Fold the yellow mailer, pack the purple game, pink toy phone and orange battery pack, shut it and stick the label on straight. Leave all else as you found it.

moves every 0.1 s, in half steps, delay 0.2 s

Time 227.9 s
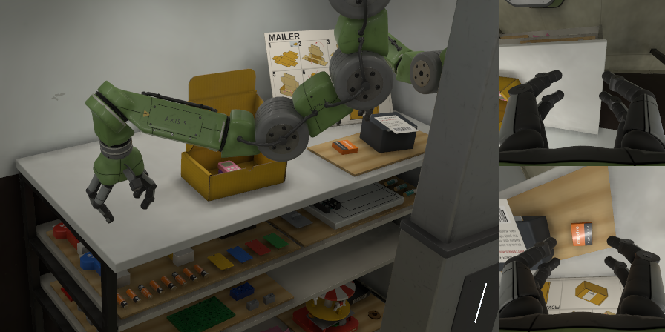C527 R583680688501600500407501464075t519455646i518546646m482546646r482454646e615622618 L446682552503596527415517451059t519537646i518462646m482462646r482538646e521626534

R502532499501498502500e500516500
R503564501500496500500e501526502 Le498506501
R504572500500496500500
R503560501501496502500
R504548498
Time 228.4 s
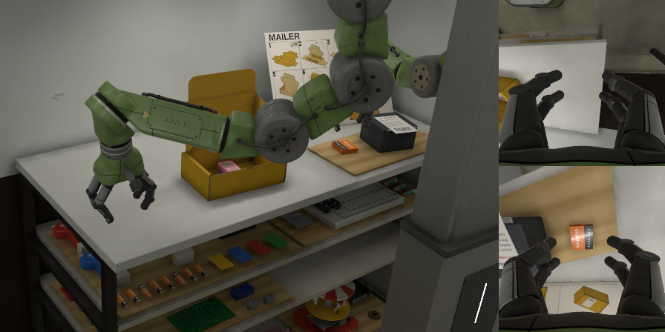C527 R583691688500600500407500462075t519455646i518546646m482546646r482454646e614626618 L446681551503596527415517450059t519537646i518462646m482462646r482538646e521627534

R502536499
R502532499502500499500
R502528499
R504516498
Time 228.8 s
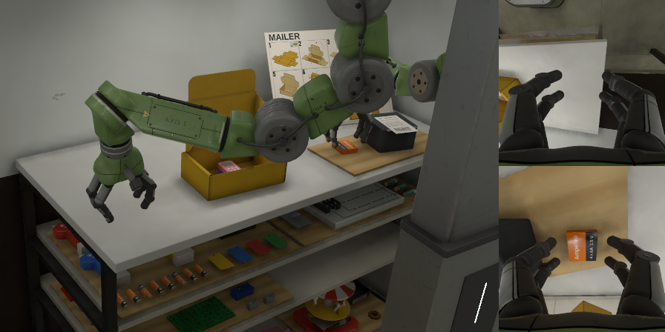C527 R583700688500600499408500461075t519455646i518546646m482546646r482454646e614627619 L446681552503596527415517451059t519537646i518462646m482462646r482538646e521627534

R502504499
hold
hold
Rt500504500i500497500m500497500r500503500
